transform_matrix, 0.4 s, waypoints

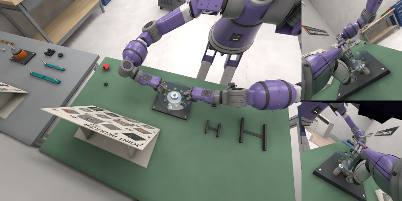R 458 -307 61, 0 41 -91, 0 91 41, 19, tips 15 27 125, 23 61 124, 6 61 124, -10 41 61. L 457 -150 60, 0 -42 -91, 0 91 -42, 19, tips 15 -26 124, 23 -59 124, 6 -61 124, -10 -41 62. Base. Camera 840 -165 696, -42 -24 -88, -36 93 -8
right matrix: -1.000 -0.002 -0.002 0.458 -0.003 0.910 0.415 -0.307 0.000 0.415 -0.910 0.061; gripper: 0.019; thumb: 0.015 0.027 0.125; index: 0.023 0.061 0.124; middle: 0.006 0.061 0.124; ring: -0.010 0.041 0.061
left matrix: -1.000 -0.001 0.000 0.457 -0.001 0.908 -0.418 -0.150 0.000 -0.418 -0.908 0.060; gripper: 0.019; thumb: 0.015 -0.026 0.124; index: 0.023 -0.059 0.124; middle: 0.006 -0.061 0.124; ring: -0.010 -0.041 0.062
base: 0.000 0.000 0.000

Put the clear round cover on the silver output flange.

right matrix: -1.000 -0.004 -0.002 0.458 -0.005 0.908 0.419 -0.305 0.000 0.419 -0.908 0.053; gripper: 0.004; thumb: 0.016 0.036 0.123
left matrix: -1.000 0.001 -0.003 0.457 0.002 0.906 -0.423 -0.153 0.002 -0.423 -0.906 0.051; gripper: 0.004; thumb: 0.016 -0.033 0.123; index: 0.023 -0.061 0.125; middle: 0.006 -0.063 0.125; ring: -0.010 -0.040 0.063
